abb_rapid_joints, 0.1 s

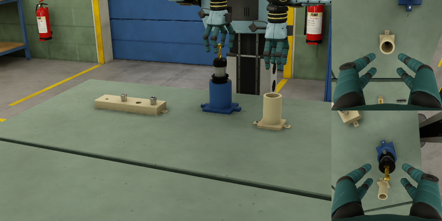R joints 106 13 -93 103 -75 87 104, 371 36 240, 0 1 -100, -96 27 0, 64, tips 19 -40 131, 19 40 131, -19 41 131, -19 -41 131. L joints 95 61 -87 106 -86 96 -134, 464 271 221, 0 0 -100, -100 -3 0, 47, tips 19 31 131, 19 -32 131, -19 -32 131, -19 31 131. Torso joints 705. Base. Camera 1915 668 619, -82 -46 -35, -47 88 -5
T_ROB_R: MoveAbsJ [106.4,13.0,-93.3,102.6,-74.6,86.5,104.4], vmax, fine, tool0;
T_ROB_R: g_MoveTo 63.9;
T_ROB_R: Set_thumb [19.0,-40.1,130.9];
T_ROB_R: Set_index [18.6,40.1,130.6];
T_ROB_R: Set_middle [-18.6,40.6,130.6];
T_ROB_R: Set_ring [-18.6,-40.9,130.7];
T_ROB_L: MoveAbsJ [94.5,61.1,-86.8,105.7,-86.1,96.3,-133.7], vmax, fine, tool0;
T_ROB_L: g_MoveTo 46.6;
T_ROB_L: Set_thumb [18.6,31.3,130.7];
T_ROB_L: Set_index [18.6,-31.5,131.2];
T_ROB_L: Set_middle [-18.6,-31.6,130.8];
T_ROB_L: Set_ring [-18.6,31.3,130.9];
Set_torso [705.4];
Set_base [0.0,0.0,0.0];

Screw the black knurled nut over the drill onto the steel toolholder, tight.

T_ROB_R: MoveAbsJ [110.9,12.5,-88.3,98.9,-69.0,92.5,102.8], vmax, fine, tool0;
T_ROB_R: g_MoveTo 65.3;
T_ROB_R: Set_thumb [19.0,-40.6,130.8];
T_ROB_R: Set_index [18.6,40.8,130.6];
T_ROB_R: Set_middle [-18.6,41.0,130.6];
T_ROB_R: Set_ring [-18.6,-40.8,130.8];
T_ROB_L: g_MoveTo 46.5;
T_ROB_L: Set_thumb [18.6,31.1,130.7];
T_ROB_L: Set_index [18.6,-32.0,131.2];
T_ROB_L: Set_middle [-18.6,-32.3,130.9];
T_ROB_L: Set_ring [-18.6,31.6,130.9];
Set_base [-0.1,0.1,0.0];
